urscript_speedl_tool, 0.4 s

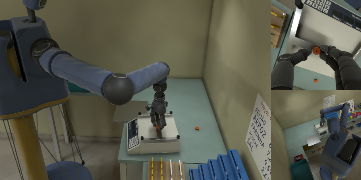R 128 917 1204, 1 100 0, -37 0 93, 24, tips 0 -24 177, 15 23 178, -15 23 178. Base. Camera 1048, 0 49 87, 100 1 0

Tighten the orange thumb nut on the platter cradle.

speedl(in_tool([-0.003, 0.002, -0.001, -0.01, 0.00, -1.82]), a=5)
rq_move(214)
set_thumb([0.000, 0.000, 0.000])
set_index([0.000, 0.000, 0.000])
set_middle([0.000, 0.000, 0.000])
set_base([0.000, 0.000, 0.000])
